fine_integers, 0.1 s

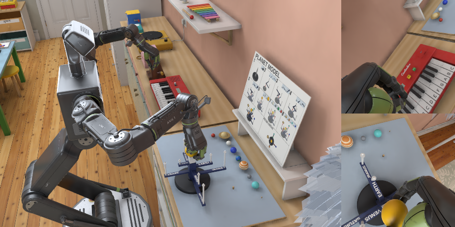R 412 -371 960, -20 41 -89, 41 -79 -46, 45, tips 15 16 124, 24 76 125, 6 76 125, -10 42 56, -22 42 51. L 390 312 1014, 0 0 -100, -91 42 0, 0, tips 15 -43 124, 24 -51 125, 5 -51 125, -10 -41 61, -22 -40 55. Base. Camera 134 -1364 1802, 17 82 -54, 97 -23 -5
41248,-37106,96037,-26014,-6299,1444,4515,1486,1613,12440,2407,7605,12531,637,7650,12507,-1025,4190,5609,-2175,4186,5106,39012,31218,101450,-16920,26462,25,0,1490,-4256,12382,2354,-5104,12532,548,-5060,12470,-965,-4129,6063,-2164,-4025,5510,0,0,0

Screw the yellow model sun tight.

41078,-37133,96048,-26658,559,-84,3048,1544,2768,12244,2294,6880,12429,627,7016,12354,-1047,4211,5589,-2132,4187,5094,38992,31211,101483,-16913,26453,9,24,1514,-4521,12304,2363,-4864,12493,629,-4855,12411,-971,-4130,6061,-2070,-4010,5441,-1,-3,0
